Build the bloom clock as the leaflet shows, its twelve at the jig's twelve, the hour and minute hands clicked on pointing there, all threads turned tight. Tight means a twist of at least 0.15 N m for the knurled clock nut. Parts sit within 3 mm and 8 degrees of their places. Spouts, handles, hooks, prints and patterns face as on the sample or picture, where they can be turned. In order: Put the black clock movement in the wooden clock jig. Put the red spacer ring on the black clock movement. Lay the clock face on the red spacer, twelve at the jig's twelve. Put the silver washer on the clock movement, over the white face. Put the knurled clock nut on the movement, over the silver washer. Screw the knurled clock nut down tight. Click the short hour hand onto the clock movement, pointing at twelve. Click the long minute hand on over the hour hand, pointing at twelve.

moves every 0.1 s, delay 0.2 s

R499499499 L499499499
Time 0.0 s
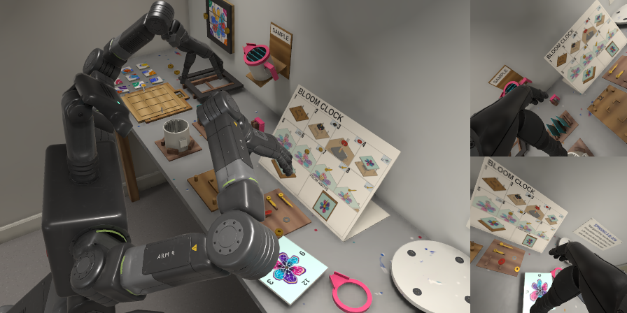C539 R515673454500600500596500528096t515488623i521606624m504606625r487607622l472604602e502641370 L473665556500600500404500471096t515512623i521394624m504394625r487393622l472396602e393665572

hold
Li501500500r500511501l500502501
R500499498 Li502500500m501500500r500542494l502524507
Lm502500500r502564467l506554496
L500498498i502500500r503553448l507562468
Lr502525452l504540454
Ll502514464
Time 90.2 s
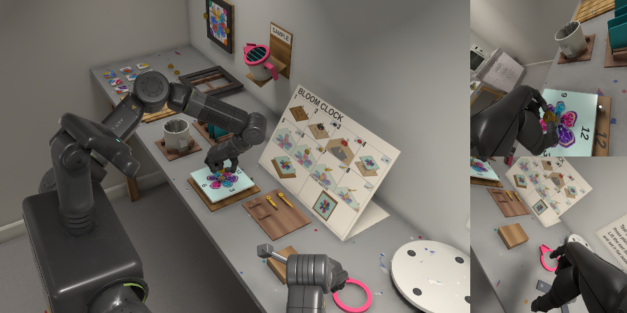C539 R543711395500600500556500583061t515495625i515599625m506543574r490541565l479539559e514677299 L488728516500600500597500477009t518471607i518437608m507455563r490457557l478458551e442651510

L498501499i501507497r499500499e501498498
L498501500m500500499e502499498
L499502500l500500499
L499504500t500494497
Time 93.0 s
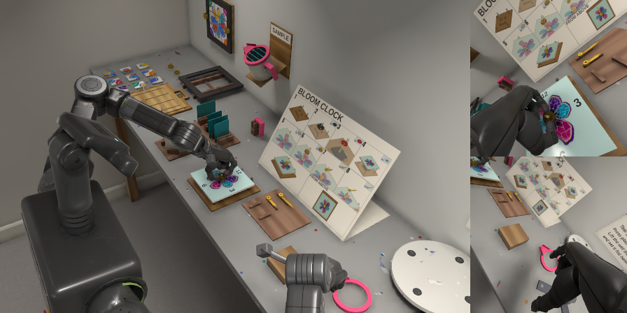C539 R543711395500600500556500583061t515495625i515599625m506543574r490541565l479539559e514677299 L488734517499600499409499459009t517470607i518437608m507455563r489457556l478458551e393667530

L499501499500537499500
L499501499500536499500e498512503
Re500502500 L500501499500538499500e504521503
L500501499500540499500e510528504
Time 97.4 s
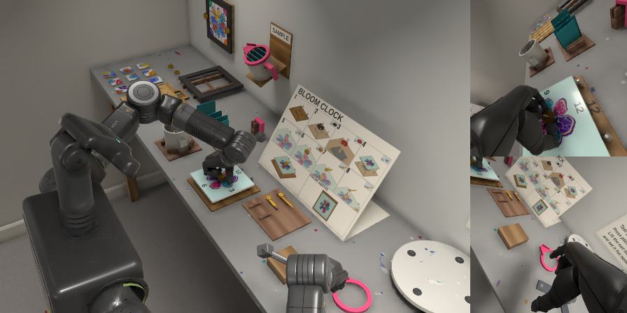C539 R543711395500600500556500583061t515495625i515599625m506543574r490541565l479539559e514677299 L488734516500600500586500449015t517474607i517432608m507456574r490460566l479461560e437663518

L499500499500479500500e517469475
L499499500500484500500e517471474
L499498500500491500500
hold
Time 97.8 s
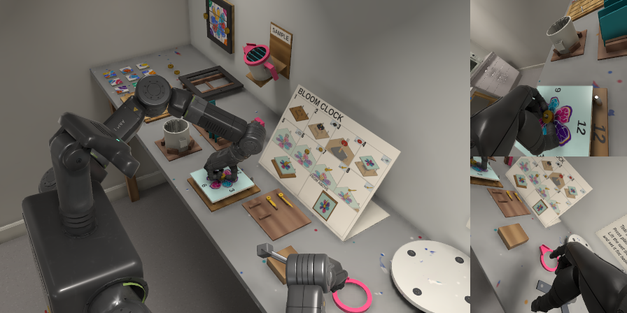C539 R543711395500600500556500583061t515495625i515599625m506543574r490541565l479539559e514677299 L488734516500600501597500476015t517474607i517432608m507456574r490460566l479461560e444652509

hold
L498500501
hold
hold
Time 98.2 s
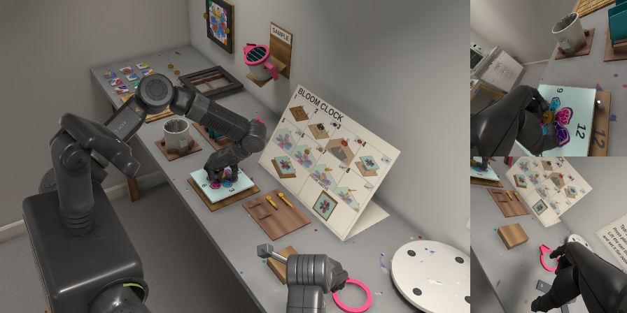C539 R543711395500600500556500583061t515495625i515599625m506543574r490541565l479539559e514677299 L488734516500600501597500477015t517474607i517432608m507456574r490460566l479461560e445651508

hold
L499500500
hold
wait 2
L497498499t501496500i501505500
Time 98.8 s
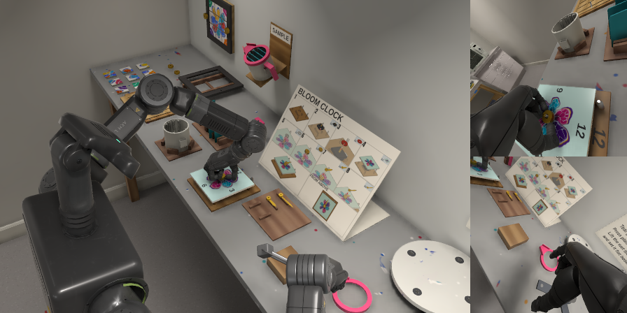C539 R543711395500600500556500583061t515495625i515599625m506543574r490541565l479539559e514677299 L488735516500600501597500477015t517474607i517432608m507456574r490460566l479461560e445652508

Lt501495500e500495497
L497498499i501505500
Lt500502500i501505500
Lt500499498i500503498l500500499
L498499500499502500500t500492496i501508496m500500497r500500498l500500498
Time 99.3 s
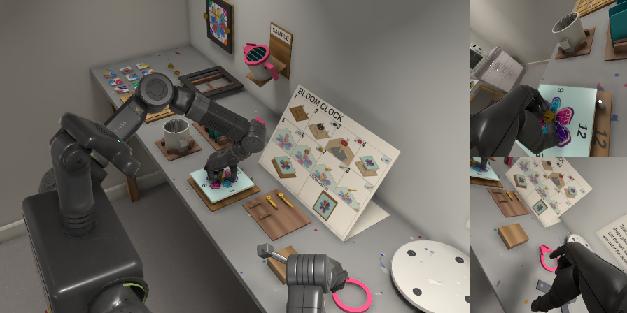C539 R543711395500600500556500583061t515495625i515599625m506543574r490541565l479539559e514677299 L488734516500600501597500477010t518472607i518436608m507456574r490460566l479461560e445650507

L499499500499512500500t501486494i502511493r500500497l501500497e496500503
L498498501500525500500t500492497i501506497m500500497e490500508
L498498501500540499500t500495498i501505498m500500497r500500497l501499497e483501514
L498499502500551499500t500494497i501506497m500500497r500500497e476501518
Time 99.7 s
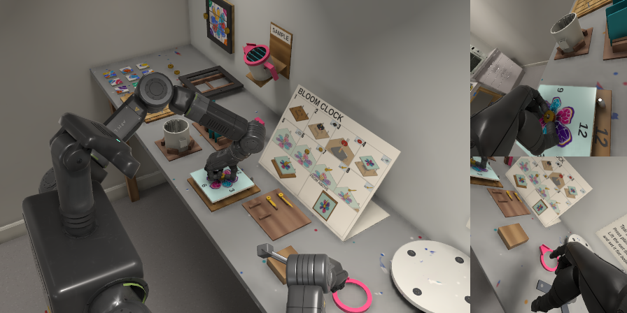C539 R543711395500600500556500583061t515495625i515599625m506543574r490541565l479539559e514677299 L488734516500600500594500466009t518471606i518438608m507456572r490460564l479461558e443650509

L498499502500557500500t500493496i501508496m500500497l500500498e469508524
L498499502500558500500t501492496i502509495m500500497r500500497l500500498e462514528
L499499502500557499500t500490495i502511494m500500497l500500498e457517528
L499499502500557499500t501489494i503512493m500500497r500499497l500499498e452517526
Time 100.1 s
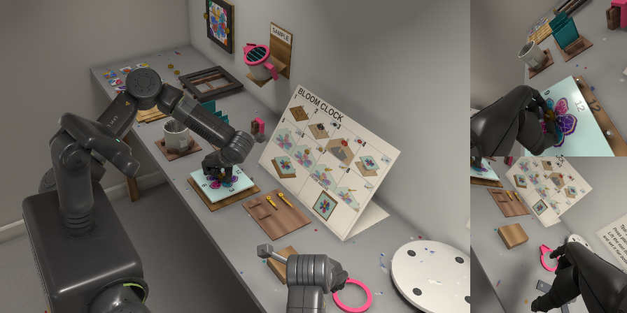C539 R543711395500600500556500583061t515495625i515599625m506543574r490541565l479539559e514677299 L487734516499600500548500412009t518470606i518437608m507456568r490460561l479461555e431653518

L499499501500556499500t501487494i503513493m500500497l500499498
L500499501500557500500r500499498e444520520
L500499501500557500500m500499498r500499498
L500499501500556500500t503488494i501514492l500499499
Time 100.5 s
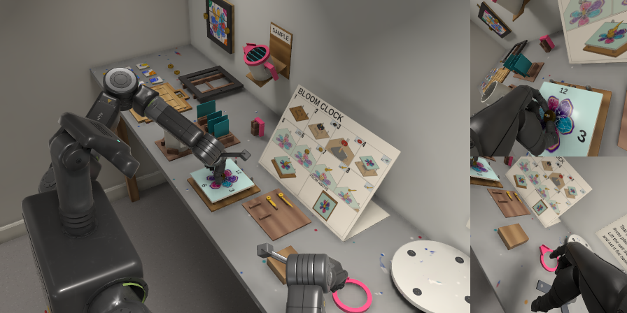C539 R543710395500600500556500583061t515495625i515599625m506543574r490541565l479539559e514676299 L487734517500600500469500405008t517470606i519437608m507456564r490460558l478460552e410660527

L500499500500552499500
L500499500499547499500r500498499l500499499
L500499499499542500500
L500499499499538500500
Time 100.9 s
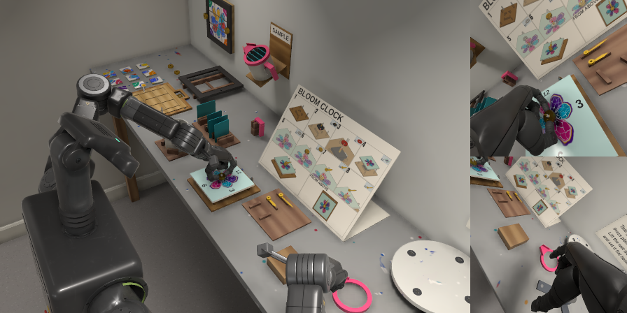C539 R543711395500600500556500583061t515495625i515599625m506543574r490541565l479539559e514676299 L488734517500600501412500453009t516470606i519437608m507455563r490459556l478459551e392667530

L500499499499537500500
Re499500500 L500499499499536500500e499515502
L500499499499537500500e505523503
L500499498499538500500e510525503
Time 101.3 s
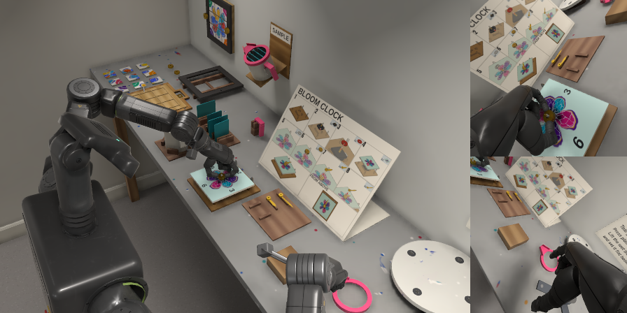C539 R543711395500600500556500583061t515495625i515599625m506543574r490541565l479539559e514676299 L489734517499600501400499506009t516470606i519437608m507455563r490457556l478458551e389671531

Re500501500 L500499498499542500500e519526503
L499499498499548500500
L500499498500554500500
L499499497500557500500
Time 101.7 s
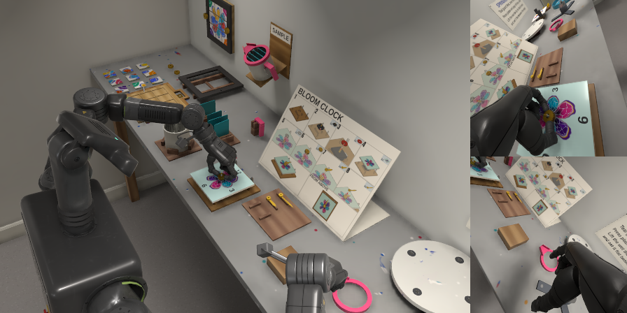C539 R543711395500600500556500583061t515495625i515599625m506543574r490541565l479539559e514677299 L489735517499600500419499559009t516470606i519437608m507455563r490457556l478458551e397681532

L499499497500555499500
L498499497500546500500e543500492
L498499498500533500500t505488494
L498498498500518501500
